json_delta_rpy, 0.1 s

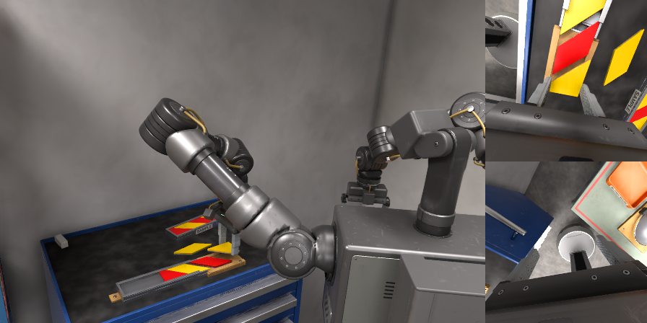R 489 30 1055, 0 0 -100, 0 -100 0, 110. L 353 430 1010, 0 1 -100, 75 67 1, 55. Base. Camera -677 300 1657, 93 9 -35, 11 -99 3

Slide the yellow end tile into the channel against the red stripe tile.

{"left": {"position": {"x": 0.3, "y": -0.9, "z": -2.8}, "rotation": {"roll": -0.1, "pitch": -0.3, "yaw": -0.4}, "grip": 0.48}}
